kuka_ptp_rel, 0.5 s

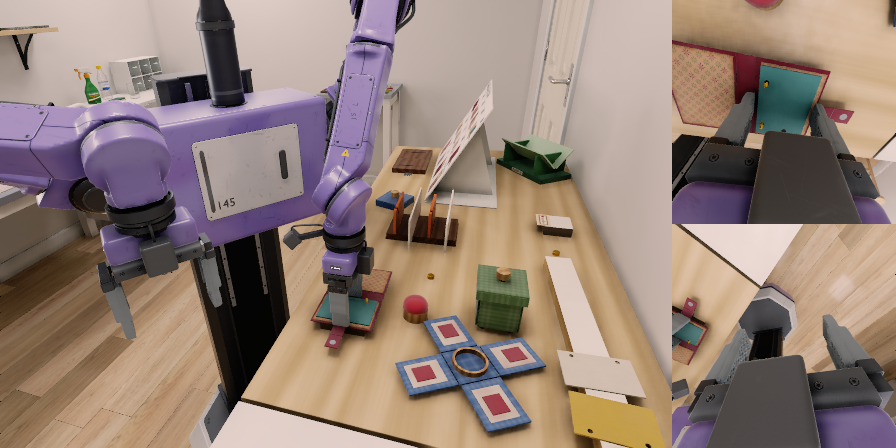R joints 152 58 47 130 -29 -99 88, 368 -210 978, 0 0 -100, 0 -100 0, 94. L joints 153 -1 36 129 -21 -36 109, 337 66 837, 0 0 -100, 65 -76 0, 72. Torso joints 658. Base. Camera 831 -232 1303, -77 44 -47, 52 85 -5

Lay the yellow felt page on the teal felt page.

L: PTP_REL {A1 3.33, A2 4.47, A3 2.05, A4 0.32, A5 2.30, A6 -6.65, A7 1.37}
